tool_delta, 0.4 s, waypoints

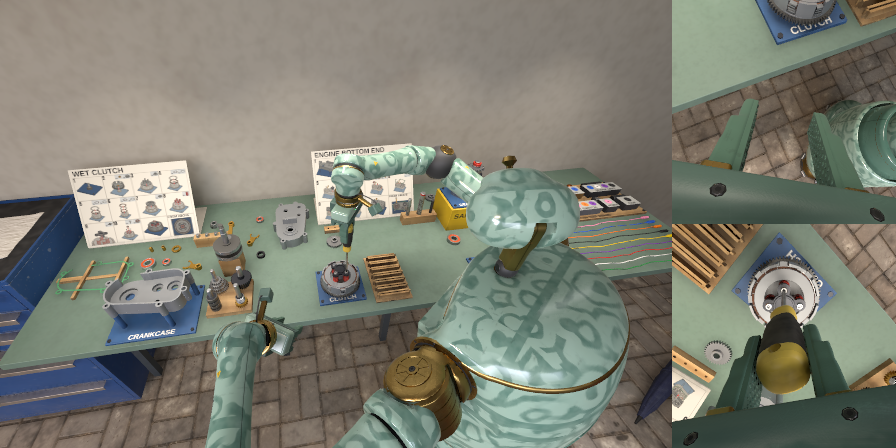R 27 604 633, 0 100 0, -41 0 -91, 32. L -120 691 399, 29 74 60, 90 0 -43, 42. Base. Camera 865, 0 67 75, 100 1 0

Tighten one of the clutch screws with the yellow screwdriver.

R500498505500499614490 L500499500 B500500500
